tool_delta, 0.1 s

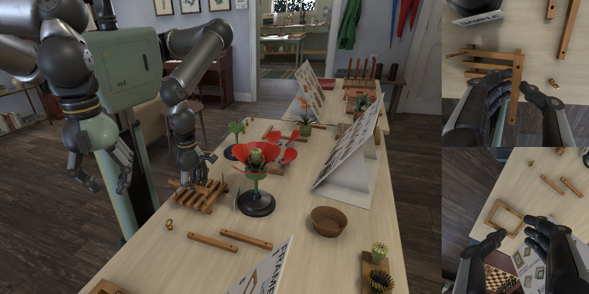R -247 289 416, 0 100 0, 97 0 23, 31, tips 0 -25 145, 23 23 147, 0 23 147, -23 23 147. L -123 502 677, 2 100 2, -47 3 -88, 10, tips 0 15 144, 23 -12 146, 0 -12 146, -23 -13 147. Base. Camera 607, -3 48 88, 100 7 0

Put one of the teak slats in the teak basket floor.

R500500500500500500501t500500500i500500500m500500500r500500500 L500499504500500500490t500486494i500508497m500509496r500508497 B500500500
